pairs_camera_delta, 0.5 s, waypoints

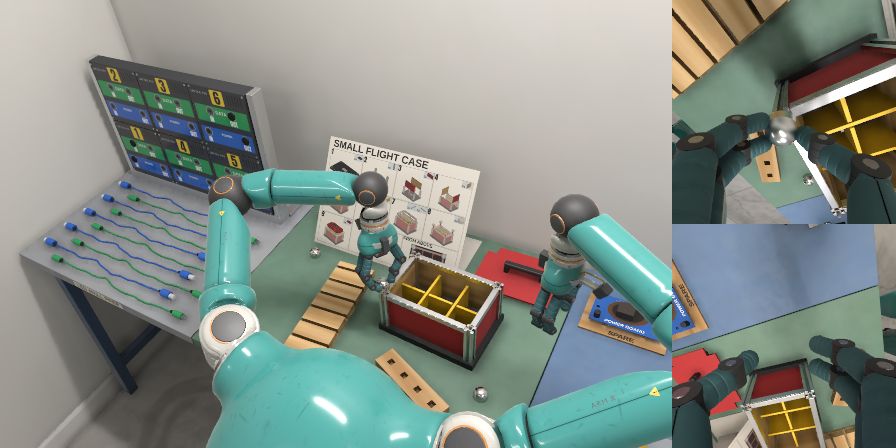R 403 165 1086, 12 75 65, -73 51 -46, 45, tips 0 -32 145, 12 30 146, -12 30 147. L 105 125 1319, 16 83 54, 90 -34 27, 21, tips 0 19 145, 12 -20 147, -12 -18 146. Base. Camera 1124, -12 -75 -65

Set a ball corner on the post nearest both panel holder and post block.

R: position x=-1 y=+0 z=+0 grip=+1 thumb thumb_x=+0 thumb_y=+1 thumb_z=+0 index index_x=+0 index_y=+0 index_z=+0 middle middle_x=+0 middle_y=+0 middle_z=+0 | L: position x=+2 y=+4 z=+3 rotation rx=-0.6 ry=+1.8 rz=-1.0 grip=-15 thumb thumb_x=+0 thumb_y=-20 thumb_z=-9 index index_x=+0 index_y=+16 index_z=-5 middle middle_x=+0 middle_y=+15 middle_z=-6 | base forward=+0 left=+0 turn_left=+0.0
